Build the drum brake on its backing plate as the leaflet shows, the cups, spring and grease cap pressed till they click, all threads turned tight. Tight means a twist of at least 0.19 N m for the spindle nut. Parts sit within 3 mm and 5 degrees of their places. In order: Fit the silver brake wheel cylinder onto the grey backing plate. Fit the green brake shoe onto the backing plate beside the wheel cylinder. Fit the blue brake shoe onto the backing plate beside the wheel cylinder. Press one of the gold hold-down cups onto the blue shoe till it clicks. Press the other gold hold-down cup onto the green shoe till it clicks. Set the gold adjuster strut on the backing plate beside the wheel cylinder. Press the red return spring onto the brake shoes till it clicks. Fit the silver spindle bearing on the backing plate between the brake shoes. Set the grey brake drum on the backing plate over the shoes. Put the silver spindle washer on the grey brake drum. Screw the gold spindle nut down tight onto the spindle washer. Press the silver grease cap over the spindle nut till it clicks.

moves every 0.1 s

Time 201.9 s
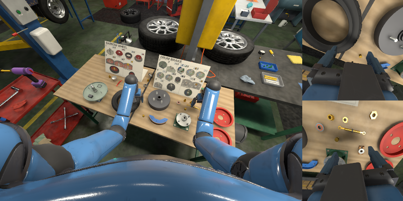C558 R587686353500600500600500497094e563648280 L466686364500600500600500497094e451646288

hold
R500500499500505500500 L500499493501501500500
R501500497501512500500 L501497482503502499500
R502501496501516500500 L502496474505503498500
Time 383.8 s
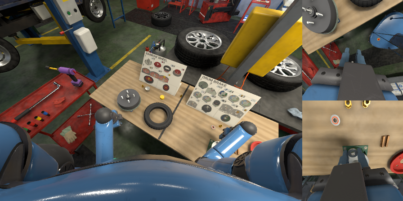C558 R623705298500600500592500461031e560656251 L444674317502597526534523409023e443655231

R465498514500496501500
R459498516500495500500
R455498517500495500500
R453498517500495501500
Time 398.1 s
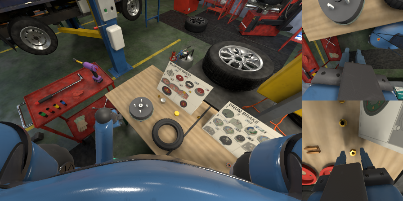C558 R677715234500600499558501581046e599643241 L444674317502597526534523409023e443655231

R508501495
hold
R500499500
hold
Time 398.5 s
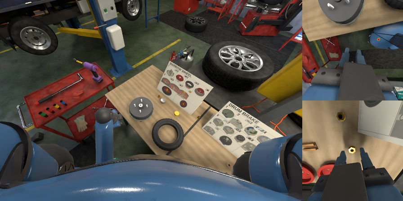C558 R679716233500600499558501581046e601641240 L444674317502597526534523409023e443655231

R500501499
R502508496
R504515494501499499500
R503516495
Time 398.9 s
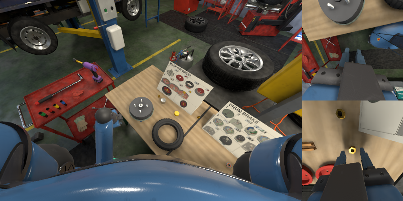C558 R680719232501600499558500582046e603640239 L444674317502597526534523409023e443655231

R500515498
R500512500500500500500
R499510500
R500505500
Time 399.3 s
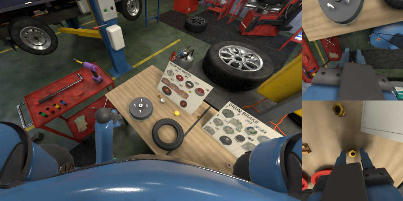C558 R680725231500600500558500582046e605638239 L444674317502597526534523409023e443655231

hold
hold
R499500500500500500460
R499500500500500500460
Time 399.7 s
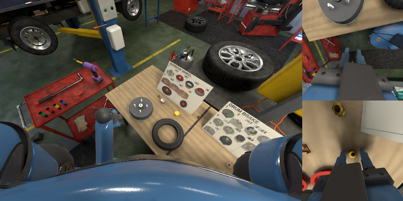C558 R680725231501600500558500582046e606638239 L444674317502597526534523409023e443655231

R500500500500500500460
hold
R500499500500500500466
hold
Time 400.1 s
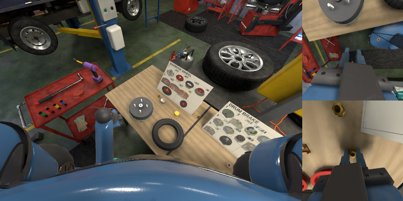C558 R680725231501600500558500582023e606638239 L444674317502597526534523409023e443655231

hold
R500500500
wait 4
R500489500
R499479501
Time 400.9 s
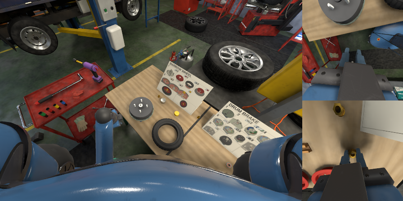C558 R680722231501600500558500582023e605638239 L444674317502597526534523409023e443655231

R493475505500498500500
R486476510500495501500
R477483516500492501500
R469491522500490501500
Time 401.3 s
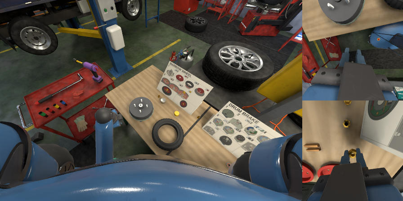C558 R673713237501600500550500587023e595645241 L444674317502597526534524409023e443655231

R464495526499488501500
R463495527499487501500
R467495525500488501500
R471496523500489501500
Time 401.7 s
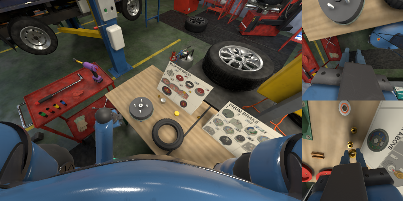C558 R658711248500600498533501594023e580652245 L444674317502597525534523409023e443655231

R468496525500489502500
R464496528499487502500
R466496527499487501500
R470496525500489501500
